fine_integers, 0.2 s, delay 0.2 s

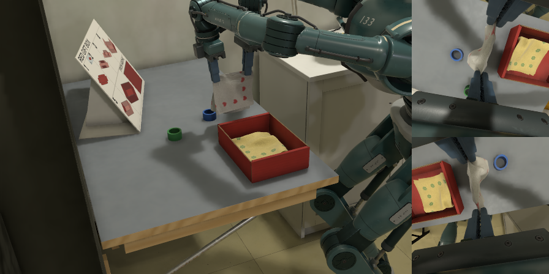R 429 -58 956, 9 4 -99, 39 -92 0, 4. L 523 -21 955, -10 -5 -99, -39 92 0, 3. Base. Camera 465 1287 1488, 7 -87 -49, -100 -4 -7
42864,-5846,95619,-30536,-6150,-1529,395,52260,-2080,95451,5979,-29745,393,300,0,0,0

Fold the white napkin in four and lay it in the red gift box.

42002,-3767,95168,-30641,-6059,-1649,486,51361,72,95015,5959,-29745,565,435,20,3,-1
